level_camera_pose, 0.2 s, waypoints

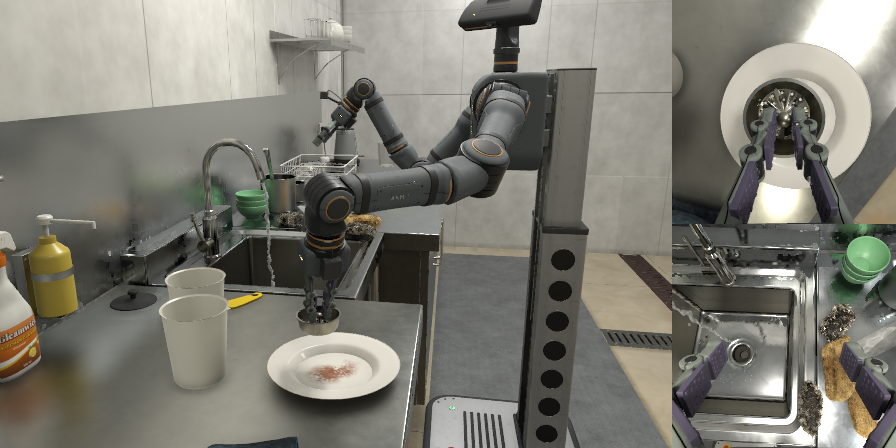R -60 199 1792, -66 75 10, 17 2 99, 106. L -36 398 906, -10 96 28, 94 -1 35, 15. Camera 1320, 0 26 97, 100 1 0
R485550698434575510517502599106 L491600477490596528594499535015

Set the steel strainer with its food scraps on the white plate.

R485550698434575510517502598106 L497609473491596528595499532000
